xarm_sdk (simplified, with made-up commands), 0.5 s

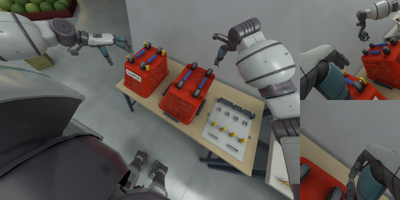R 811 -111 334, -12 -5 -99, 99 -9 -12, 2, tips 24 41 133, 27 72 135, 9 56 79. L 481 430 417, 31 -29 -91, -68 60 -42, 119, tips 21 14 152, 30 -130 154, 6 -130 154. Base. Camera 107 30 809, 43 23 -87, 47 -88 0
right.set_servo_cartesian([811.1, -111.4, 333.8, -173.2, 3.6, 85.2])
right.set_gripper_position(17)
right.move_thumb(24.4, 41.0, 133.0)
right.move_index(27.5, 72.0, 135.4)
right.move_middle(8.7, 55.7, 79.2)
left.set_servo_cartesian([481.3, 429.7, 416.8, -155.0, -0.7, -131.8])
left.set_gripper_position(850)
left.move_thumb(21.3, 13.6, 151.9)
left.move_index(29.9, -129.6, 153.6)
left.move_middle(5.8, -130.1, 154.5)
base.move(0.0, 0.0, 0.0)

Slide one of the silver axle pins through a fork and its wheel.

right.set_servo_cartesian([817.3, 13.6, 360.3, -168.7, 25.3, 89.2])
right.set_gripper_position(0)
right.move_thumb(25.3, 46.8, 130.9)
right.move_index(28.3, 66.4, 133.0)
right.move_middle(8.7, 55.4, 79.9)
left.set_servo_cartesian([481.2, 429.8, 417.0, -154.9, -0.7, -131.8])
left.move_middle(5.7, -130.1, 154.5)
base.move(-0.1, 0.0, 0.0)
